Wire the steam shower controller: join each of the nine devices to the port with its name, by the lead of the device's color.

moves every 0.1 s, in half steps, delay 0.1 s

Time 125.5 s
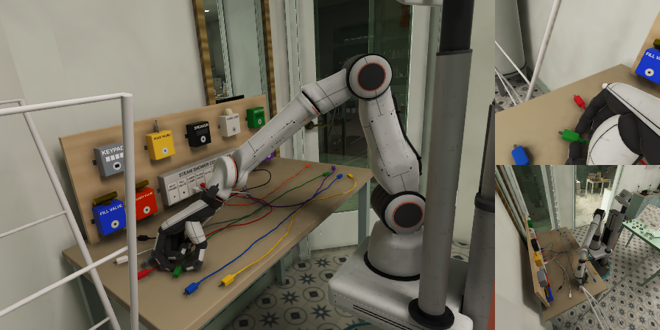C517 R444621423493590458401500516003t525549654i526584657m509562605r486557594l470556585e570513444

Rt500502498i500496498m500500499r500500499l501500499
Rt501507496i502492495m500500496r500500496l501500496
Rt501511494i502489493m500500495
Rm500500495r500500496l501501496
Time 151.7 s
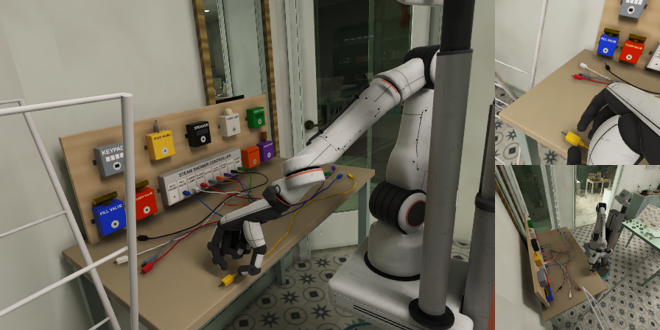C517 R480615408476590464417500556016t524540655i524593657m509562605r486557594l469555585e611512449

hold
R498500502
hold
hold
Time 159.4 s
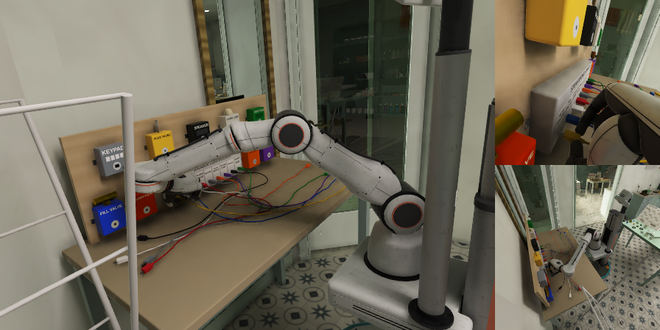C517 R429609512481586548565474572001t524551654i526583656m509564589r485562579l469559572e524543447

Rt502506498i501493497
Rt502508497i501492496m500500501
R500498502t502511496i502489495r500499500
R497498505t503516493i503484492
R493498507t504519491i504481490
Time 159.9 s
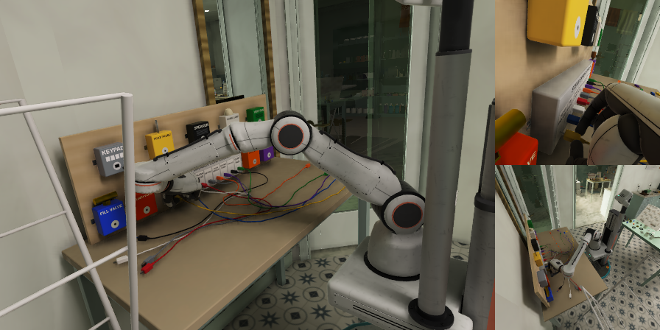C517 R429609512481586548565474572001t524551654i526583656m509564589r485561579l469559572e524543447

R492498510
R490498510t504519491i503480489
R486498509
R486500511
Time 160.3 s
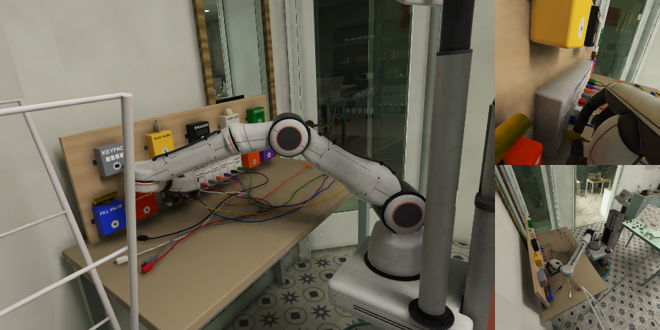C517 R427609513481586548565475572001t523551654i525583657m509564589r485561580l469559572e522545448

R490500510500498500500
Rt503519491
hold
hold
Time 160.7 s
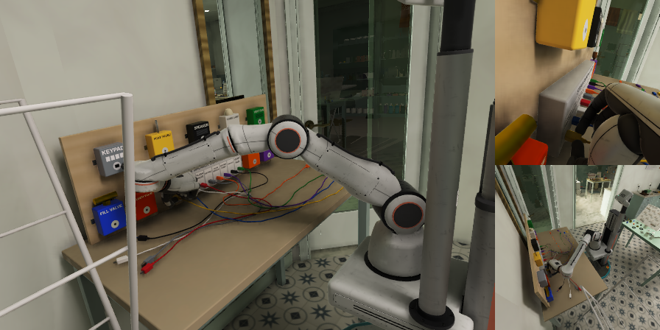C517 R427609514481586548565475572000t522552654i525583657m509564589r485561580l469559572e522545448

R496500503t502510496i502489495
R500498500t501500500i500499500l500500501
Rt500499500i500501500l500500501
R500498502t500498500i500501500l501500500
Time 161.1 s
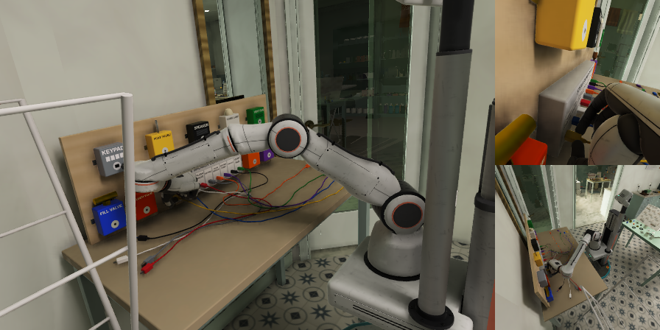C517 R426608514480586548565474572002t522551654i525585657m509564589r485561580l468559573e523545448

Rt501498500i500501500l501500500
Rt501497500i500502500
Rt501495500i499505499m500499506r500499502l501498503
Rm500498510r500497509l501498504
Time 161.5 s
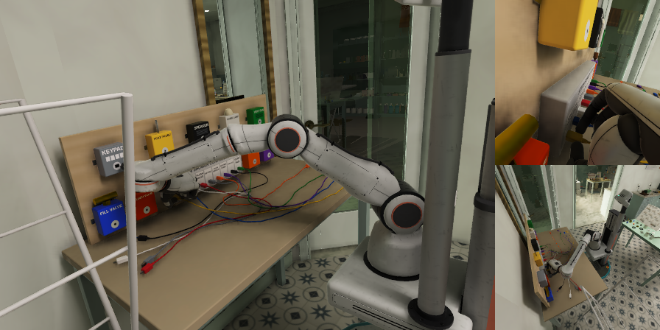C517 R426608514481586548564474572007t523547654i525588657m509563591r485560580l469558573e522545448

Rt501497501i500502500m500498510r500499507l501498508
Rm500500508r500499504
Ri500499500m500500506r500500503l500500504
R504498499r500500503l501500502
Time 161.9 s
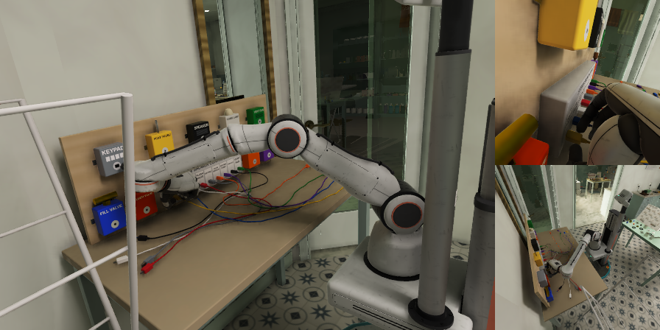C517 R426608514481586548564474572010t524544655i525590657m509562603r486558588l469556581e522545448

Rr500500503l501500502
Rr500500503l501500502
Rl500499502
Rr500499502
R509490496t500496500i499504500l501499501
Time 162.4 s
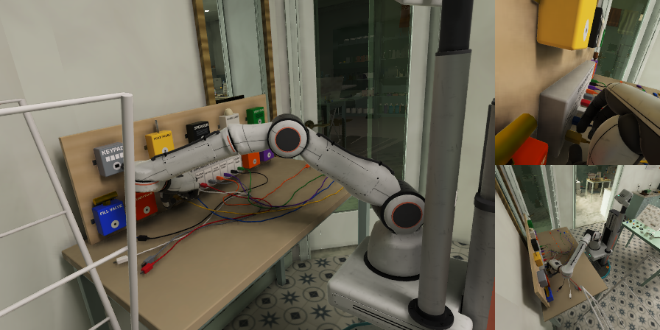C517 R427609514481586548564474572010t524544655i525590657m509561605r486558593l469555584e523545448

R520474488r500499501
R539460482i500503500
R562450481498504500500
R582452492496510501500
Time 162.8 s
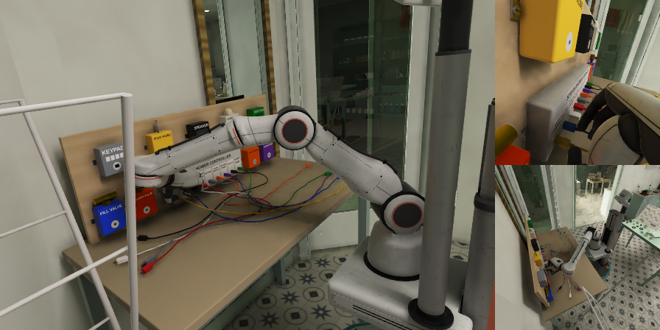C517 R434601511481586548565475572016t524540655i524593657m509561605r486557594l470555585e530536447

R593460506496518501500
R598470523496524501500
R599476533496528501500
R596482542496528501500
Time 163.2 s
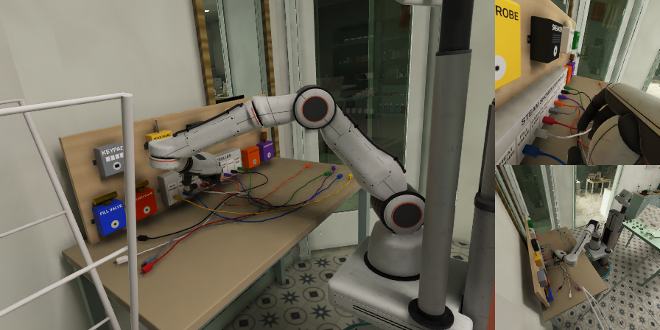C517 R454595514486587548575478562016t524540655i524593657m509561605r486557594l470555585e542526448

R596486550496528503500
R595490554496528503500
R593490559496528503500
R590494559496528501500
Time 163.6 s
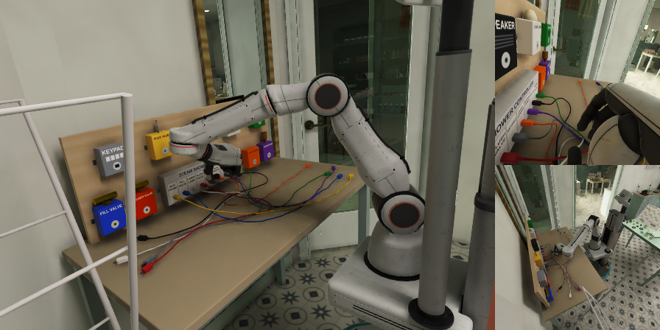C517 R475592525492588547587483547016t524540655i524593657m509561605r486557594l470555585e551521452

R588496562498528500500
R589498566498528502500
R587498568498526502500
R585498568498526502500
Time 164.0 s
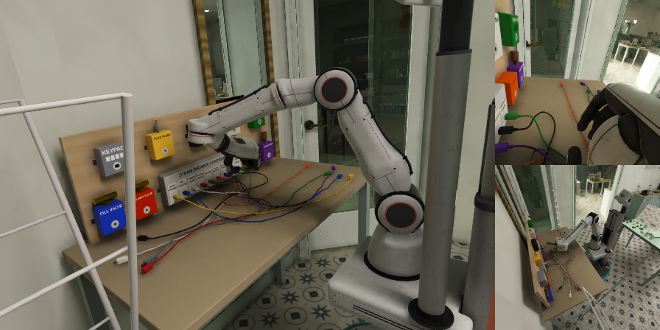C517 R494592538499589546594486530016t524540655i524593657m509561605r486557594l470555585e558518456

R583502569499528504500
R582504571499528504500
R580504574499526504500
R578504574498526502500
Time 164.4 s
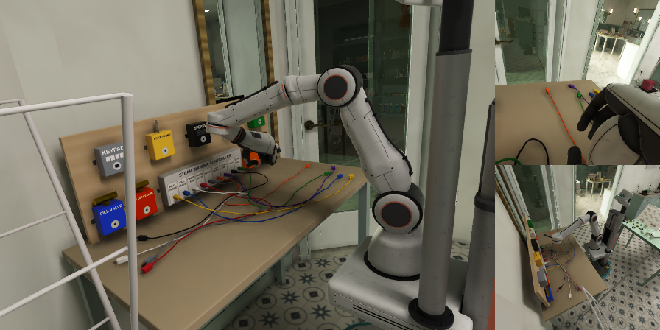C517 R511593553504589545599490511016t524540655i524593657m509561605r486557594l470555585e561518462

R578506572500526502500
R576508574501526504500
R577510576501526504500
R572512575501526504500
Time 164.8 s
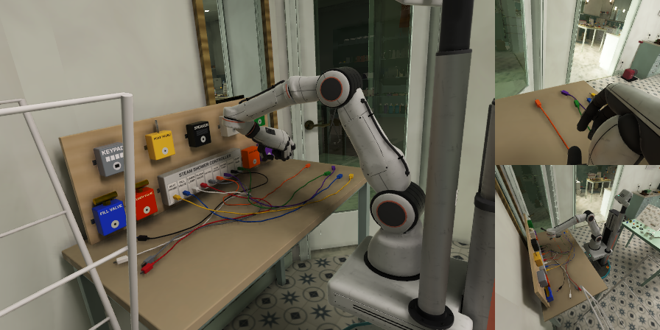C517 R528595569510590542599493491016t524540655i524593657m509561605r486557594l470555585e562520471

R572514575501526504500
R571516578501526504500
R569518578503524504500
R567522580503524505500
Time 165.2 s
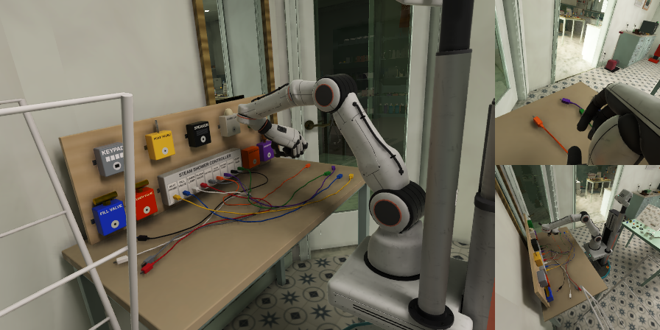C517 R544599586515591540596496472016t524540655i524593657m509561605r486557594l470555585e562526483

R564526577503524505500
R561534578503524504500
R552546573503522504500
R538552558504514501500
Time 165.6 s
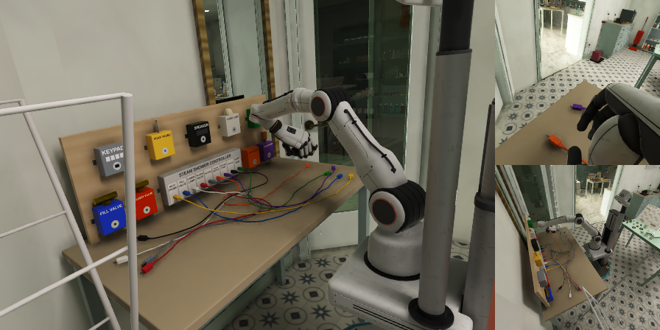C517 R556607602519591537590500455016t524540655i524593657m509561605r486557594l470555585e562538499

R521550533504506501500
R504532511
R498512500
hold
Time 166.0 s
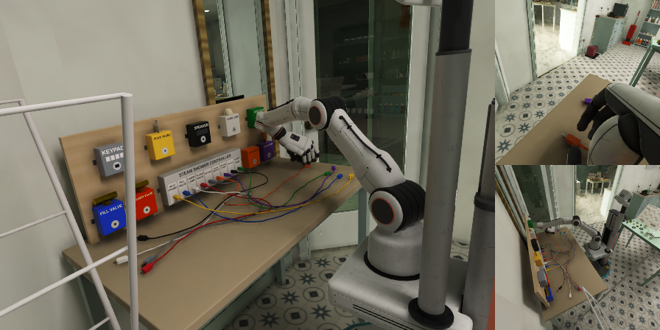C517 R559615607520590538588501453016t524540655i525593657m509561605r486557594l470555585e562542503

R499496496500500500500
R500498498
hold
hold
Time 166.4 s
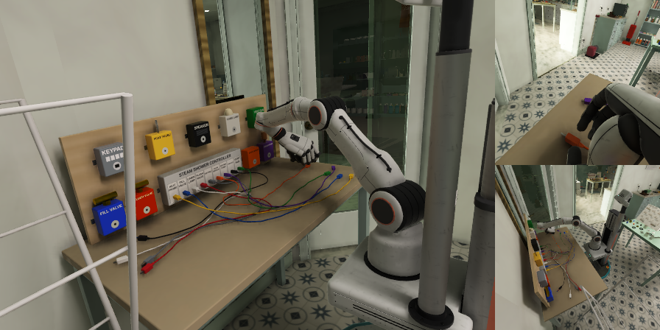C517 R559615607520590538588501453016t524540655i525593657m509561605r486557594l470555585e562542503

hold
hold
R497498496
hold
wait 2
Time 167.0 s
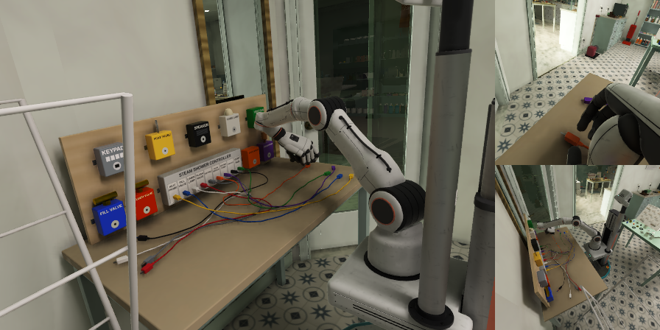C517 R559615606520590538588501453016t524540655i525593657m509561605r486557594l470555585e561542503

R505506497t501502500i500499500
R511516494t501506498i501496498m500500499r500500499l500501499
R513522491t500504500i500498500m500500501r500500501
R509522492t500501499i500498499m499500500r501500500
R505520495t501506498i501493497m500500497r500501497l501500497
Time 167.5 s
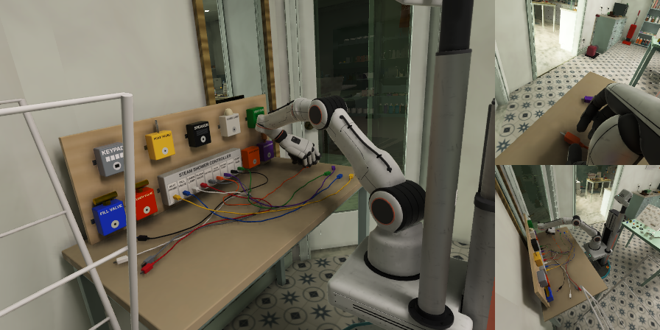C517 R560618605520590538588501453010t525545654i525591656m509561605r486557594l470556584e562541503

R504516497t501512495i502487494m500500495r500500496l501500496
R502508498t500498502i500500502m500501502r500500501l500500501
Rm500500503r500500503
Rt499492504i499507504m500500503
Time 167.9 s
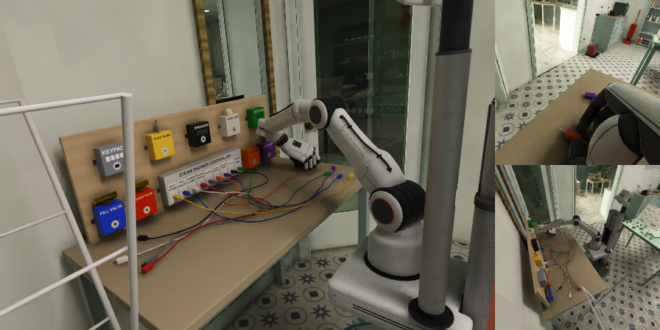C517 R561621605520590538588501453004t525548653i526586655m509562603r486557592l470556583e562542503

Rt499497501i499502501m500500501
Rt500504500i500497500
Rt499507500i500495500
Rt500506500i501495500
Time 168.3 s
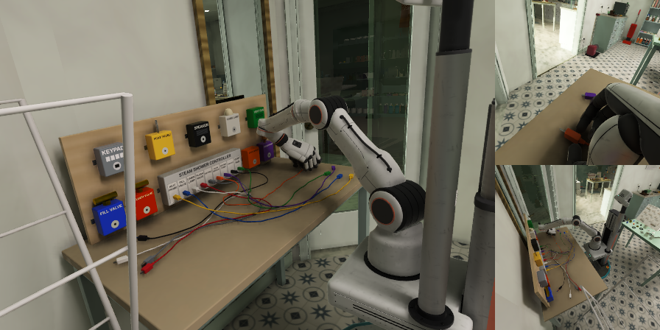C517 R561621605520590538588501453006t525547655i525587657m509561605r486557594l470556584e562542503

Ri501495500
R502500498t500502500i501495500
Rt500499499i500498499
Rt501504497i501494496m500500497r500500497l501500498
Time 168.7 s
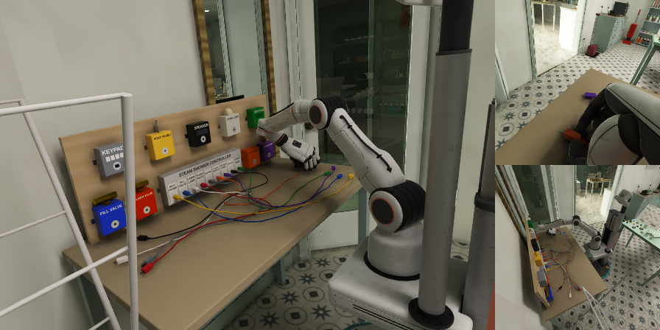C517 R561621605520590538588501453000t525550655i526583657m509561605r486557594l470556584e562541503

Rt501510495i501490494m500500495r500500496l501500496
Rt501507497i501493497r500500496
Rt500505499i500496499m500500495r500500496l501501496
Ri501496499m500500496r500500496l501501497
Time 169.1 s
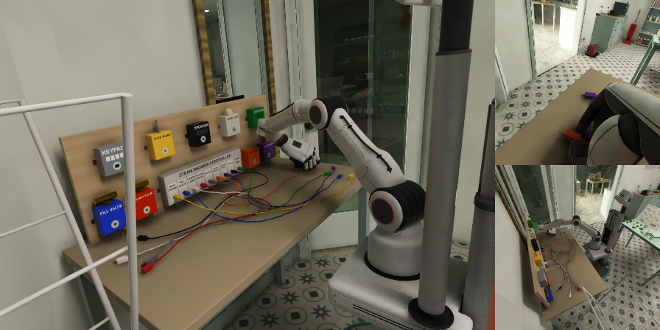C517 R561622605520590538588501453000t525551653i526581656m509562600r486557589l470556580e562542503

Rm500500496r500501496l501501497
Ri501495498m500500496r499501496l500501497
Rt501504498m500500496r499501496l500501497
R500496498m500500496r499501496l500501497
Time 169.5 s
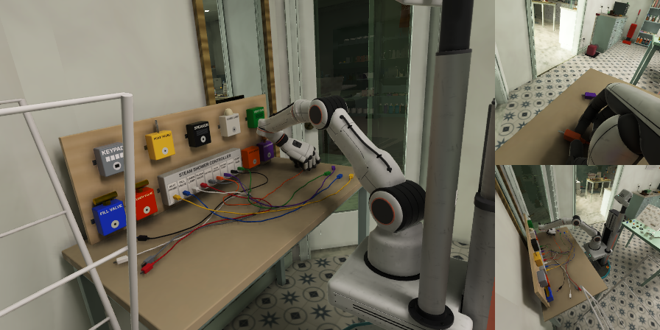C517 R561622605520590538588501453000t524551654i526582656m509562594r486558584l470558576e562542503

R500480498502498500500m500501496r500501497l500501497
R499460494502496500500
R494444483500486500500m500502498r500502498l500501499
R487440474500476500500t501505498i501495497
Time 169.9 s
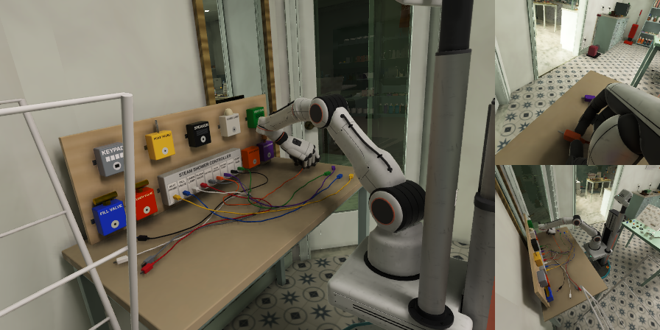C517 R560616605519590539589501455000t524551654i526581656m509563590r486559580l469559573e563537499

R480452469500468500500r499502499
R476468470500464500500t501506498i501493497
R472480473500464500500t501508497i501492496
R470482473500464500500t501509496i501491495
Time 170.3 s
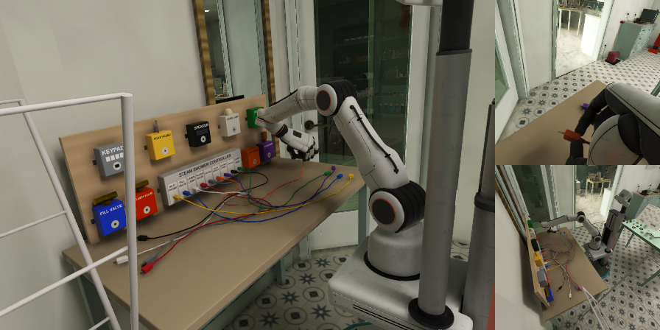C517 R555607599509590542598501478000t524551654i526581656m509564589r485561579l469560572e567526486

R468486474498462500500t502511496i502490495
R469488476500462500500t502512495i502489494
R469492478500462500500
R465494478500462500500t502512495i502488494
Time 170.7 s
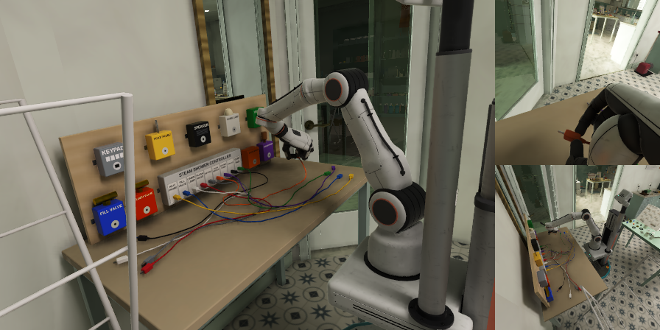C517 R547605594497590543600500507000t524551654i526581656m509564589r485561580l469560572e571519476

R463494481500462502500
R464496483500464502500
R462498485500464500500
R461500489500462500500
